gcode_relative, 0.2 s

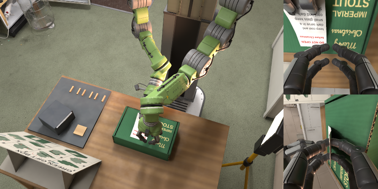R 517 -39 876, 90 0 -44, -44 0 -90, 0, tips 18 -6 146, 18 5 145, -18 5 145, -18 -6 145. L 609 12 887, 2 -1 -100, -1 100 -1, 4, tips 19 10 147, 18 -10 147, -18 -10 147, -18 11 147. Base. Camera 1059 147 1910, -53 -19 -83, -34 94 -1

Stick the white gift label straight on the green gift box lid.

T1 G91 G1 X-2.7 Y-0.6 Z-7.0 A-0.1 B3.6 C0.0 S0.0
T1 M100 (thumb) 0.0 1.2 -0.4
T1 M100 (index) 0.0 1.1 1.0
T1 M100 (middle) 0.0 1.1 0.2
T1 M100 (ring) 0.0 1.1 -1.1
T2 G91 G1 X9.9 Y-35.6 Z-9.3 A0.6 B0.9 C-0.2 S4.6
